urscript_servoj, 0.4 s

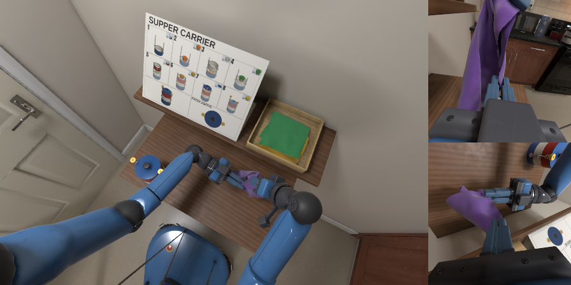R joints 1 10 121 32 -110 6, 503 -111 347, 26 49 -83, -23 87 44, 2. L joints -10 16 63 80 -81 -100, 503 -77 223, -5 -98 -20, -100 5 0, 9. Torso joints 841. Base. Camera 293 -51 1037, 36 17 -92, 47 -88 2
servoj([0.0134, 0.1721, 2.1083, 0.5567, -1.9232, 0.1095]) # right
rq_move(249) # right
servoj([-0.1696, 0.2818, 1.0910, 1.3951, -1.4199, -1.7413]) # left
rq_move(231) # left
set_torso([0.841])
set_base([0.000, 0.000, 0.0000])

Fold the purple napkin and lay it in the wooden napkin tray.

rq_move(247) # right
servoj([-0.1695, 0.2832, 1.0897, 1.3950, -1.4201, -1.7410]) # left
rq_move(255) # left
